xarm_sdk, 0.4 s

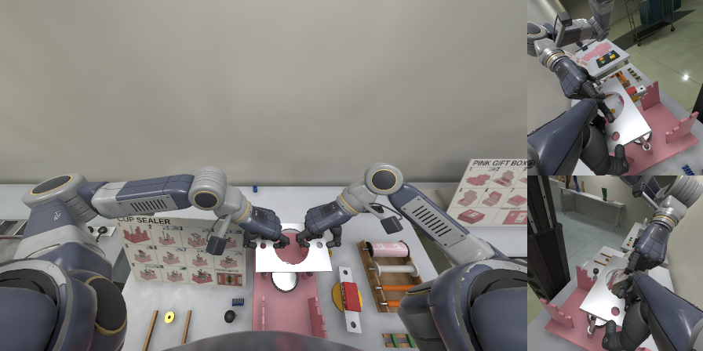R 246 -144 1023, -38 -1 -93, -1 100 0, 26, tips 16 19 108, 17 75 108, 6 45 63, -10 43 56, -22 42 51. L 247 -4 1023, -20 1 -98, 0 100 1, 26, tips 17 -19 108, 19 -75 108, 6 -45 63, -10 -43 57, -22 -41 51. Base. Head 0 52. Camera 108 -1 1514, 61 0 -79, 0 -100 0
right.set_servo_cartesian([245.6, -144.4, 1022.6, -179.8, -22.3, -179.7])
right.set_gripper_position(234)
right.move_thumb(16.3, 18.5, 108.1)
right.move_index(16.8, 75.0, 107.7)
right.move_middle(6.0, 44.9, 63.3)
right.move_ring(-9.7, 42.8, 56.3)
right.move_little(-21.9, 42.0, 51.3)
left.set_servo_cartesian([246.6, -4.2, 1022.8, 179.5, -11.5, -179.8])
left.set_gripper_position(231)
left.move_thumb(17.2, -18.6, 108.5)
left.move_index(18.6, -74.7, 108.1)
left.move_middle(6.3, -44.7, 63.2)
left.move_ring(-9.7, -42.5, 56.5)
left.move_little(-21.9, -41.5, 50.9)
base.move(0.0, 0.0, 0.0)
head.move(0.0, 52.0)

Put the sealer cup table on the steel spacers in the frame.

right.set_servo_cartesian([209.7, -145.2, 1003.2, -179.9, -22.4, -179.3])
right.set_gripper_position(100)
right.move_thumb(18.1, 41.5, 99.3)
right.move_index(20.2, 54.2, 97.9)
right.move_middle(6.0, 44.9, 63.2)
right.move_ring(-9.8, 42.5, 56.7)
right.move_little(-21.6, 41.4, 52.1)
left.set_servo_cartesian([210.3, -6.6, 1003.0, 179.5, -11.6, -179.6])
left.set_gripper_position(99)
left.move_thumb(18.2, -42.2, 99.1)
left.move_index(20.8, -53.2, 97.9)
left.move_middle(6.3, -44.7, 64.0)
left.move_ring(-9.8, -42.6, 56.5)
left.move_little(-21.7, -41.5, 50.8)
base.move(-0.1, 0.0, 0.0)
head.move(-0.2, 51.9)
